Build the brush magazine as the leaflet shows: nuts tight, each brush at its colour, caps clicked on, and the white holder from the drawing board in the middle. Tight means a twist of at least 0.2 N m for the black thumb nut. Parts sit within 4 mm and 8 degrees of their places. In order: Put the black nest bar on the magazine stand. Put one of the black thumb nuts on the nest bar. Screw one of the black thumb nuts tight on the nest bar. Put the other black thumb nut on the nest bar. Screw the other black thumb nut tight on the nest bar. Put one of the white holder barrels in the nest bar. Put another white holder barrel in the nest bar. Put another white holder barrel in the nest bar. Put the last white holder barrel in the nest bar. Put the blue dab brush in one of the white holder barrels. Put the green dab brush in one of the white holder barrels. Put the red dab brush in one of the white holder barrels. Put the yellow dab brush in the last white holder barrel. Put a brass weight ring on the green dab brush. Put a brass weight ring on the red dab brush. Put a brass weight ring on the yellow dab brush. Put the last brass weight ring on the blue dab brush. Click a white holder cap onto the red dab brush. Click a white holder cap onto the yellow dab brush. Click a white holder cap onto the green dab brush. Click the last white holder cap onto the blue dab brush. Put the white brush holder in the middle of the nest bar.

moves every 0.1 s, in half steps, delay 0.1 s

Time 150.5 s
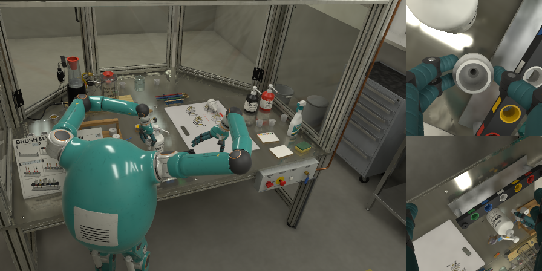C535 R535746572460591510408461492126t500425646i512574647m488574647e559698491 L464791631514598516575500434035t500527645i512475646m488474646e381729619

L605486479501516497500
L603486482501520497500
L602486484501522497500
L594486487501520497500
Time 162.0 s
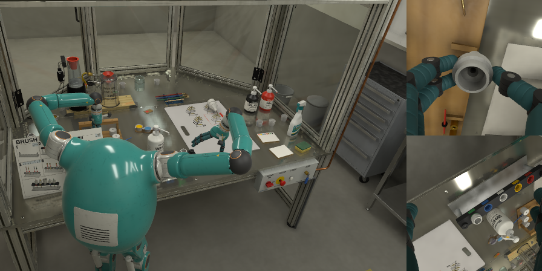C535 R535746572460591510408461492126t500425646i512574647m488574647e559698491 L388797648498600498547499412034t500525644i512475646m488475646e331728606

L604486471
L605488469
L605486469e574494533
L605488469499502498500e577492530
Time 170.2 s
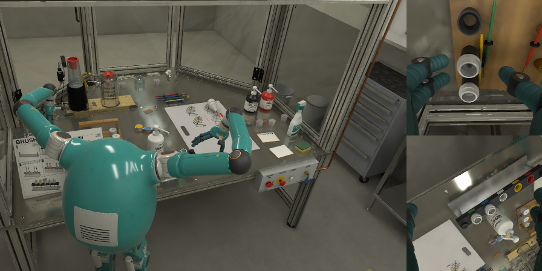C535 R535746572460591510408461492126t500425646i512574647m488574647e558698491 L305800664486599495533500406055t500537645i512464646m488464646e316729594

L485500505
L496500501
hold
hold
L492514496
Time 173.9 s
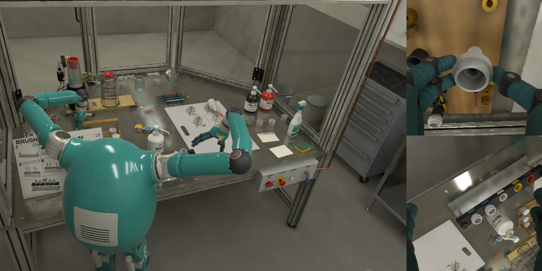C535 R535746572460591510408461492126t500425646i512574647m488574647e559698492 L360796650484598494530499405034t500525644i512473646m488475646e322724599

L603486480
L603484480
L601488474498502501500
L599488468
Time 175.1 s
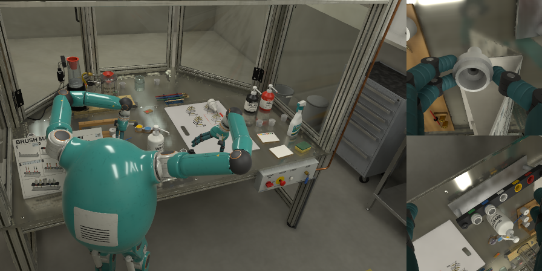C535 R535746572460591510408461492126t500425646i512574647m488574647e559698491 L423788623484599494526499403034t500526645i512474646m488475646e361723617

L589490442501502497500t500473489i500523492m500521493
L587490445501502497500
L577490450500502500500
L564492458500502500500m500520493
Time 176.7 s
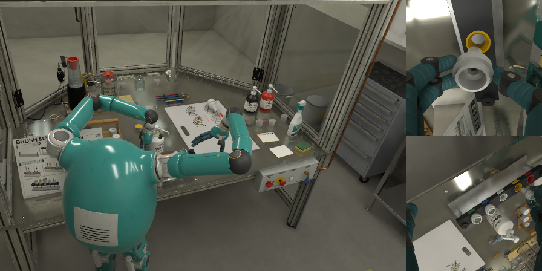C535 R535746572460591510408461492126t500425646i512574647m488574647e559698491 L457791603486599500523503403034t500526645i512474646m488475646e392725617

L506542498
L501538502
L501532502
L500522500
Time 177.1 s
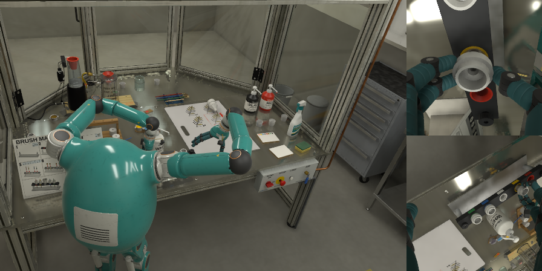C535 R535746572460591510408461492126t500425646i512574647m488574647e559698491 L458799603487599500523504403034t500526645i512474646m488475646e393729617

L499514498
hold
L500504500
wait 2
L500502500t500480493i500517495m500516495
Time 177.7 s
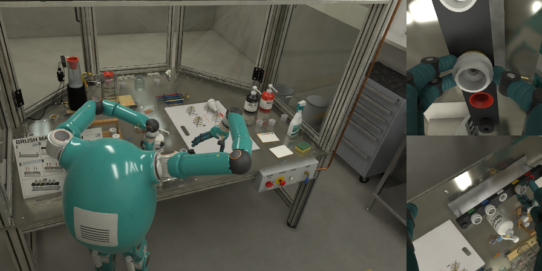C535 R535746572460591510408461492126t500425646i512574647m488574647e559698491 L458801603487599501523504403036t500527645i512473646m488475646e393730617

Lt500493498i500506499m500505499
Lt500501500i500499500m500499500
Lt500502500i500498500m500498500
L500502500t500503500i500497500m500497500
Lt500504500i500496500m500496500
Lt500505500i500495500m500495500
Li500497500
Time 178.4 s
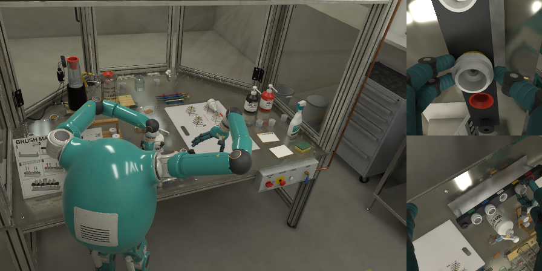C535 R535746572460591510408461492126t500425646i512574647m488574647e559698491 L458801603487599500523504403043t500530645i512469646m488471646e393730617

L500496500
L503484501m500498501
L503468503t500501501
L499454504500496500500i500500501
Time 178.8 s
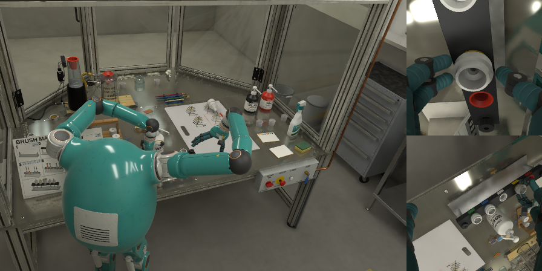C535 R535746572460591510408461492126t500425646i512574647m488574647e559698491 L458799603487599501523504403049t500533645i512467646m488467646e393728617

L492448509501492502500t500497501i500503501m500504500
L469464522501482502500t500495500i500504501m500505500
L444484535501472502500t500496499i500503499m500503499
L429498540501466504500t500487497i500510498m500510498
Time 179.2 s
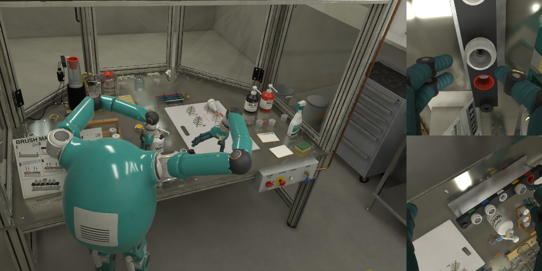C535 R535746572460591510408461492126t500425646i512574647m488574647e559698491 L455790606486599500530504405045t500532646i512469647m488469647e390723617

L423504541501464504500t500496499i500504499m500503499
L424504543501464504500t500490498i500508499m500508499
L424504543501464504500t500505501i500497501m500497501
L423506541502464506500
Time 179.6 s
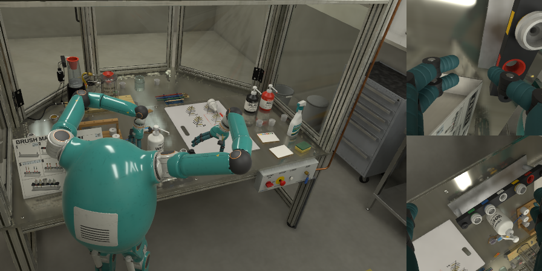C535 R535746572460591510408461492126t500425646i512574647m488574647e559698491 L439790615485599497554506416031t500523644i512476646m488475645e374723619

L422506544504464505500t500507502
L422504544504464505500
L424504543502462506500
L424504543502462506500
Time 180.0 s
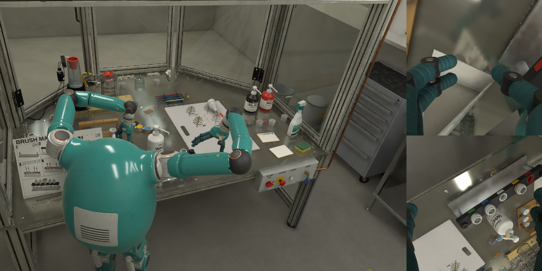C535 R535746572460591510408461492126t500425646i512574647m488574647e559698491 L419791625482598494577510437039t500529646i512473646m488473646e355723616

L424504543504464505500
L424504543504464507500e453492484
L424506543502464508500e459492484
L424506543504464507500
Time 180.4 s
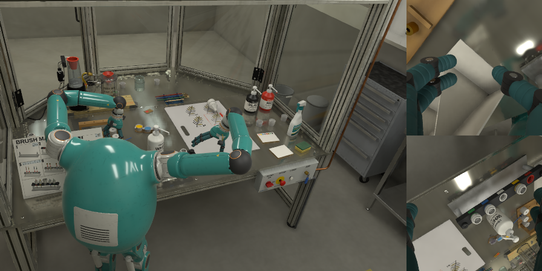C535 R535746572460591510408461492126t500425646i512574647m488574647e559698491 L402792635480598491591515461039t500529646i512473646m488472646e345722613

L423504541504464507500
L427506536504464507500
L434506531506466506500
L443506525506466506500
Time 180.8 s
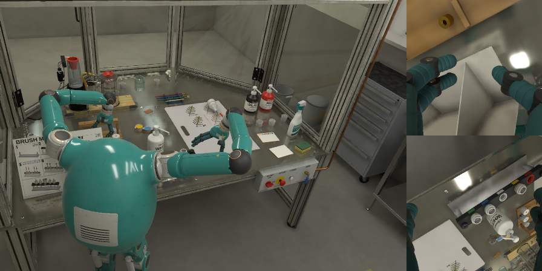C535 R535746572460591510408461492126t500425646i512574647m488574647e559698491 L386794643478597488597520488039t500529646i512472646m488472646e337722609

L449506516506464505500
L451508511508464504500
L452508509508464506500
L454508508508464506500
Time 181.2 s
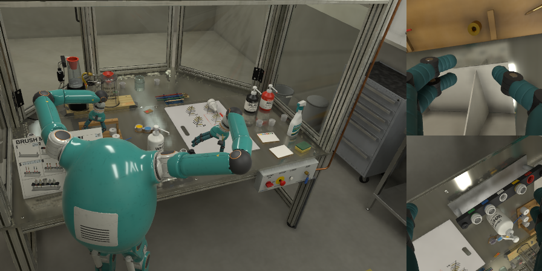C535 R535746572460591510408461492126t500425646i512574647m488574647e559698491 L375795647479597487596523515039t500529646i512472646m488472646e332722606

L456510508508464504500
L454510508508464504500
L455508510506464505500
L454508508506464506500
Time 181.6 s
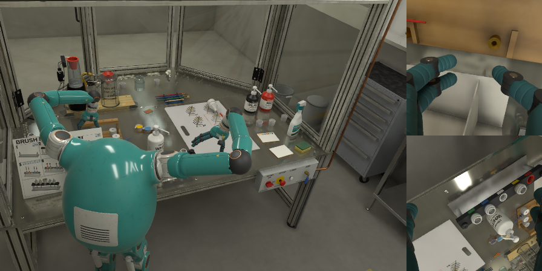C535 R535746572460591510408461492126t500425646i512574647m488574647e559698491 L365797649479597487587525542039t500529646i512472646m488472646e327723603

L456508508508464506500
L454508508508464504500
L454508508508466504500
L454508508506466505500e489496491
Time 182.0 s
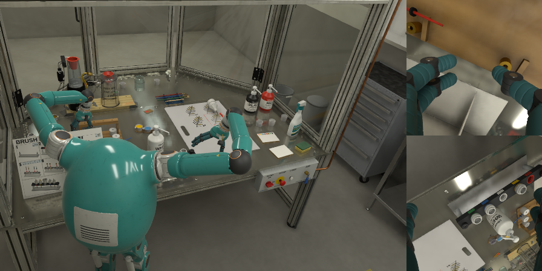C535 R535746572460591510408461492126t500425646i512574647m488574647e559698491 L355799650479597486571525565039t500529646i512472646m488472646e324723600

L454508508506464505500
L457508510508464506500
L455508510508464506500
L454508508506464506500
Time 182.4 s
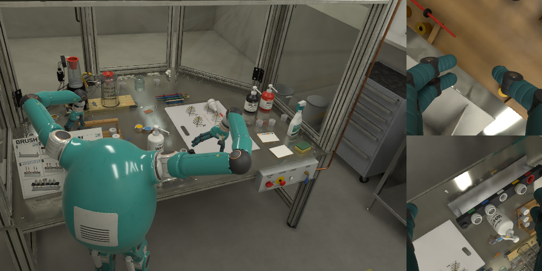C535 R535746572460591510408461492126t500425646i512574647m488574647e559698491 L346800652480597485553524581039t500529646i512472646m488472646e322723598

L454510506506464505500
L454510508506464505500
L454508508506464506500
L454508508508464506500
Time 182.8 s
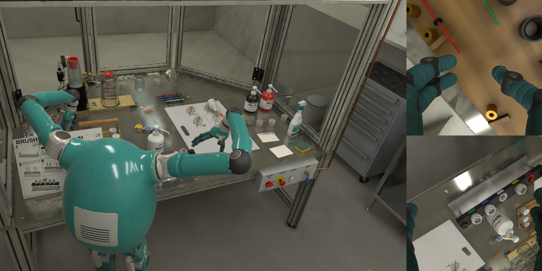C535 R535746572460591510408461492126t500425646i512574647m488574647e559698491 L336802654480597484528521594039t500529646i512472646m488472646e320724597

L454508508508464506500
L455508510506466506500
L455508510506466506500
L456510508506464506500
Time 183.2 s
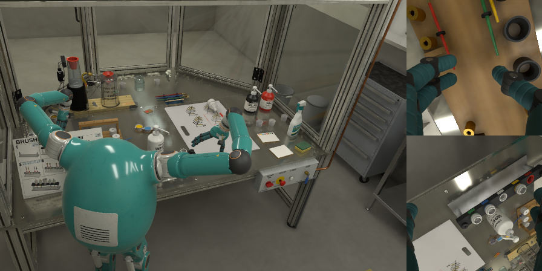C535 R535746572460591510408461492126t500425646i512574647m488574647e559698491 L324804656480597484497516599039t500529646i512472646m488472646e319726596

L456508508506464505500
L460508506506468505500
L466506507506474505500
L477504505503482503500
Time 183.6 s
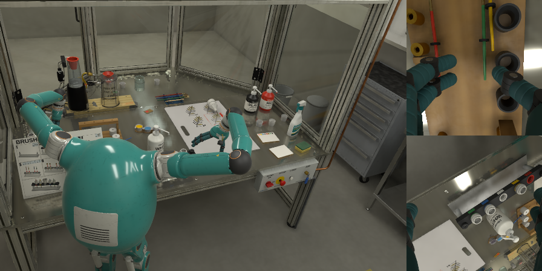C535 R535746572460591510408461492126t500425646i512574647m488574647e559698491 L315806657481597483472511595039t500529646i512472646m488472646e319728596

L486502502503488501500
L494502502
L496500501
hold
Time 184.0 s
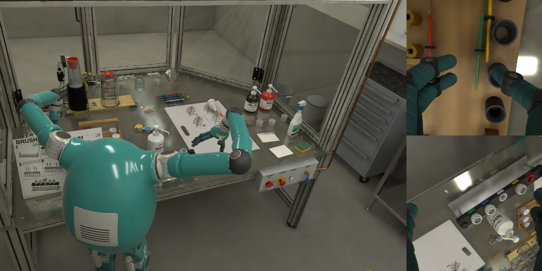C535 R535746572460591510408461492126t500425646i512574647m488574647e559698491 L313807658481597483464509593039t500529646i512472646m488472646e319729596

L500500500
L500502500
L497512499501500502500
L493528498
L490550495
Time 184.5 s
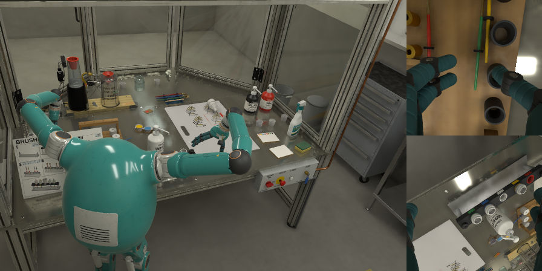C535 R535746572460591510408461492126t500425646i512574647m488574647e559698491 L312808658481597483465509593039t500529646i512472646m488472646e319730597

L486564494
L489560497
L494546500
L500532500503498501500
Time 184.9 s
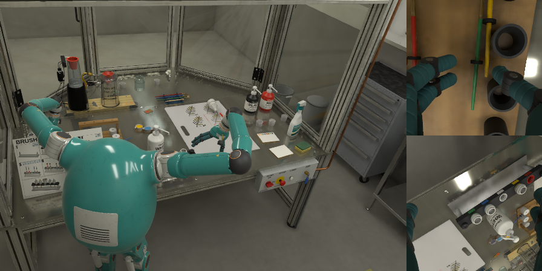C535 R535746572460591510408461492126t500425646i512574647m488574647e559698491 L309819657481597483465509593039t500529646i512472646m488472646e320735597

L501520497
L502510493500500500500
L505504488
L505500482
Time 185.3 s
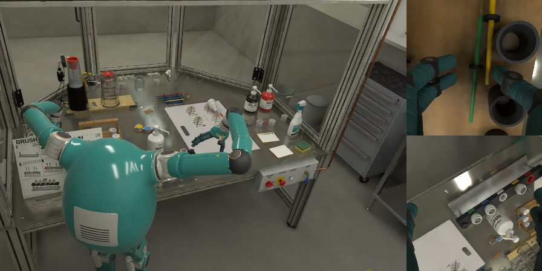C535 R535746572460591510408461492126t500425646i512574647m488574647e559698491 L310825656480597483464509593039t500529646i512472646m488472646e319737597

L505500477e485482486
L505500477
L506498479
L505500477
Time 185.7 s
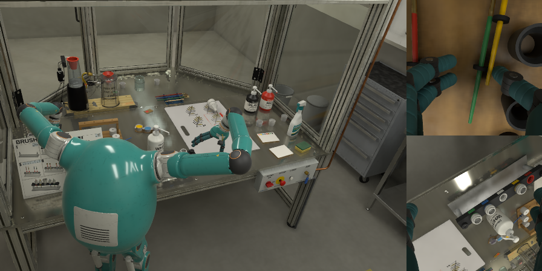C535 R535746572460591510408461492126t500425646i512574647m488574647e558698491 L311825652480597484464508593039t500529646i512472646m488472646e316734594

L503500478
L502500480
L500500485
L501500491
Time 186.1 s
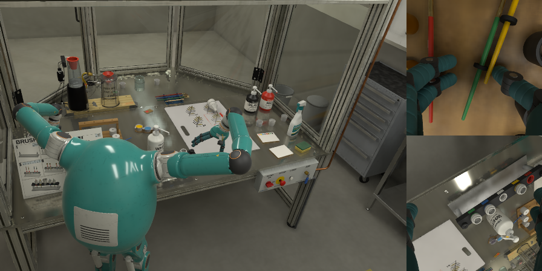C535 R535746572460591510408461492126t500425646i512574647m488574647e559698491 L312824647480597484464508593039t500529646i512472646m488472646e314733591

L501500496
L501500497
hold
hold
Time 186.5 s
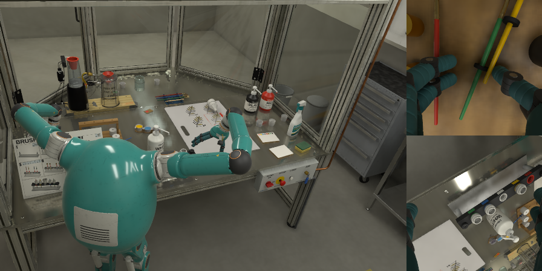C535 R535746572460591510408461492126t500425646i512574647m488574647e559698491 L312825646480597484464508593039t500529646i512472646m488472646e313732591

hold
L498490501
L498480501
L497468503
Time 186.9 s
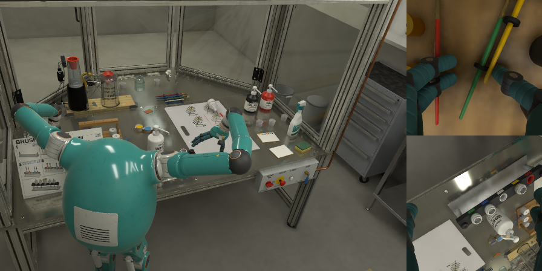C535 R535746572460591510408461492126t500425646i512574647m488574647e558698491 L312823646480597484464508593039t500529646i512472646m488472646e313731590

L494458506500502500500t500504500i500496500m500496500
L475452514503506503500t500508500i500492500m500492500
L457450522504512505500i500492500m500492500
L440452528504514507500
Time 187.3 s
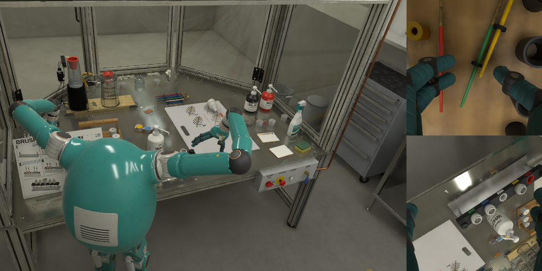C535 R535746572460591510408461492126t500425646i512574647m488574647e558698491 L309815648479597485466507594045t500532646i512470647m488469646e312728589

L431452533507516508500
L431454533507518508500
L438460530504516507500
L457470522504512505500
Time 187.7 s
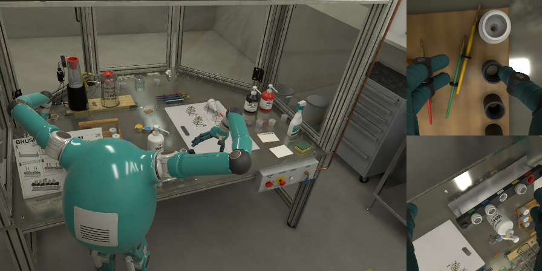C535 R535746572460591510408461492126t500425646i512574647m488574647e559698491 L293804655472596493479501598055t500537646i512464646m488464646e312726588

L475482512504508505500
L485490505
L494498502
hold
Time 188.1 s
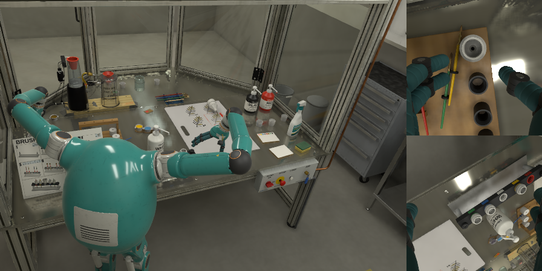C535 R535746572460591510408461492126t500425646i512574647m488574647e559698491 L288800658469595496483499599055t500537646i512464646m488464646e312725588

hold
L495516497
L486534494497500499500
L481548493
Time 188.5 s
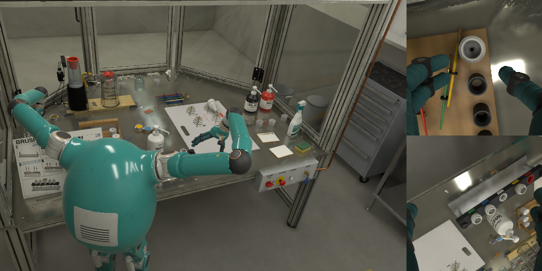C535 R535746572460591510408461492126t500425646i512574647m488574647e559698491 L287802657469595495483499599055t500537646i512464646m488464646e312727589

L479556494
L482552497
L487542498
L491530499
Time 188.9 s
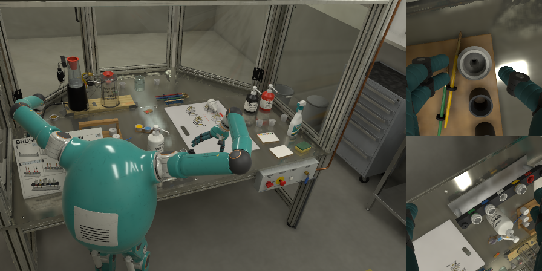C535 R535746572460591510408461492126t500425646i512574647m488574647e558698491 L283812656470595494483501599055t500537646i512464646m488464646e313732590

L493518498t500496500i500504500m500504500
L497508499t500488500i500512500m500512500
Lt500488500
L500502500t500496499i500503500m500503500
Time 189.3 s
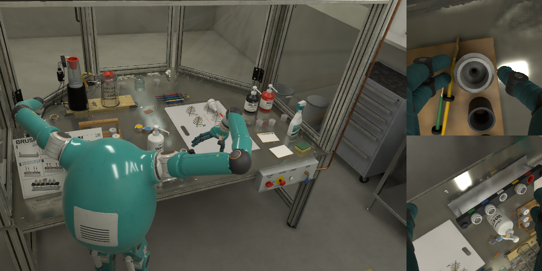C535 R535746572460591510408461492126t500425646i512574647m488574647e558698491 L282817656470595494483500599043t500530646i512470647m488470647e313734591

Lt500487496i500509498m500509498
Lt500477491i500516495m500516495
L500500500t500470487i500523492m500523492
L500498500
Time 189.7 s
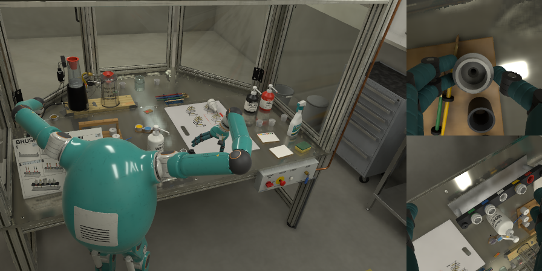C535 R535746572460591510408461492126t500425646i512574647m488574647e558698491 L282817656470595495483500599035t500526645i512474646m488474646e313735591

L500492500t500470487i500524492m500524492
L500482500t500471488
L502464499
L510450499500498500500t500472488i500523492m500523492
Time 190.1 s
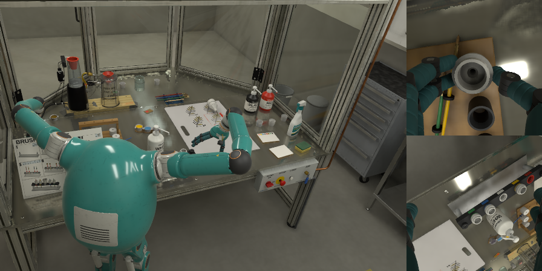C535 R535746572460591510408461492126t500425646i512574647m488574647e558698491 L282814656470595495483500599034t500525644i512474646m488474646e313732590

L538454494e494460487
L570466490500498500500
L593476487500496500500
L603484486497494499500
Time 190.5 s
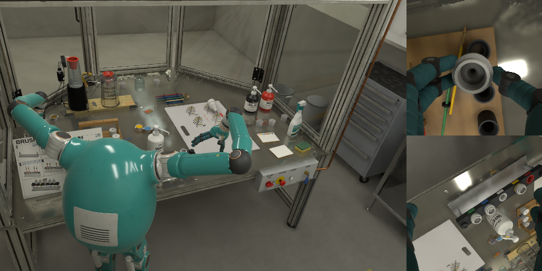C535 R535746572460591510408461492126t500425646i512574647m488574647e559698491 L293805655470595495482500598034t500525644i512474646m488474646e311725587

L607484487
L609484486499496498500
L607484487500494500500
L606486485
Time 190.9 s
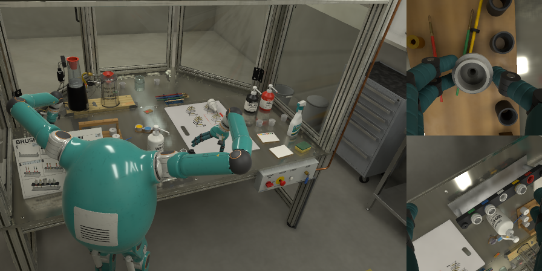C535 R535746572460591510408461492126t500425646i512574647m488574647e559698491 L316802652470595494478500598034t500525644i512474646m488474646e313722589

L608486484497496499500
L607484487497496499500e529490531
L607484487497496499500
L607484487499494498500
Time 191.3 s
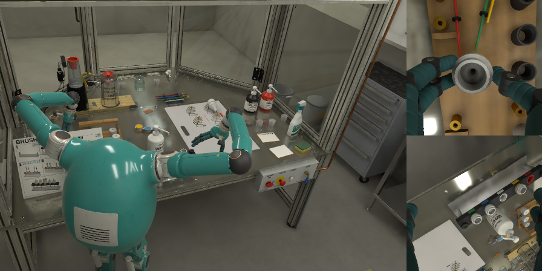C535 R535746572460591510408461492126t500425646i512574647m488574647e559698492 L340799649470595492475500597034t500525644i512474646m488474646e319720595

L607484487500494500500
L606486485498496501500t500473489
L606486485497496499500
L609484486499496498500
